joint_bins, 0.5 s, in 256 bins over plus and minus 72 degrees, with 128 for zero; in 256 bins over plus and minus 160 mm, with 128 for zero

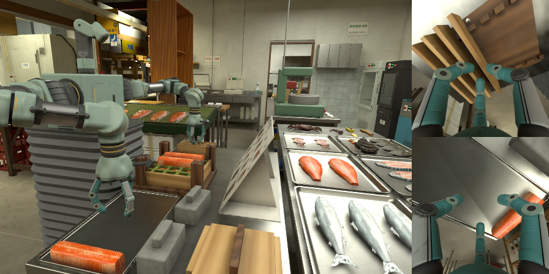R joints 109 73 -119 122 -116 90 -69, 377 -366 85, 0 5 -100, -1 -100 -5, 69, tips 0 -43 147, 37 21 147, -36 21 147. L joints 101 72 -109 124 -122 97 -68, 378 362 84, 0 0 -100, 0 -100 0, 26, tips 0 21 147, 18 -11 147, -18 -11 147. Torso joints 326. Base. Camera 743 -902 427, -23 94 -24, 97 24 1

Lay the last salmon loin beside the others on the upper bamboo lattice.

128 144 126 109 123 131 95 126 128 128 128 128 128 128 128 128 128 128 128 128 128 128 128 128 46 128 128 128 128 128 128 128 128 128 128 128 128 128
